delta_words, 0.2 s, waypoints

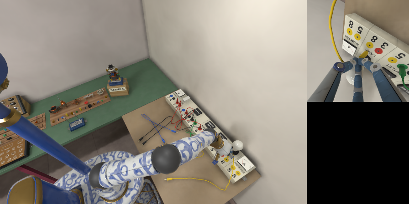R 349 909 339, 58 81 -7, -30 29 91, 0, tips 0 -6 149, 4 4 149, -7 5 149. Base. Camera 1052, -8 76 64, 99 10 0

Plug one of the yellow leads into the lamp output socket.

R right 0 tipaway 0t500509496i491492494m510493494 B500500500
